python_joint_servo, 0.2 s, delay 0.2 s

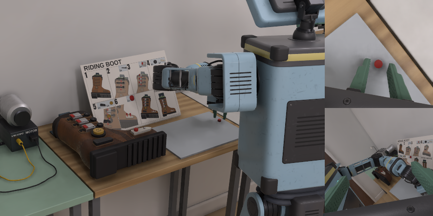R joints 46 47 4 123 -55 70 -3, 343 -204 485, 12 99 -7, 93 -14 -35, 110. L joints 80 23 -95 93 -122 65 46, 489 48 40, 29 -16 -94, -51 -86 -1, 31. Torso joints 514. Base. Camera -1331 857 978, 87 -26 -42, -27 -96 5
right.servo_j([0.798, 0.829, 0.078, 2.139, -0.955, 1.225, -0.049])
right.gripper.move(0.110)
left.servo_j([1.401, 0.410, -1.659, 1.623, -2.130, 1.139, 0.796])
left.gripper.move(0.031)
torso.move(0.514)
base.move(0.000, 0.000, 0.000)

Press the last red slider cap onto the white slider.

left.servo_j([1.381, 0.390, -1.664, 1.578, -2.142, 1.114, 0.781])
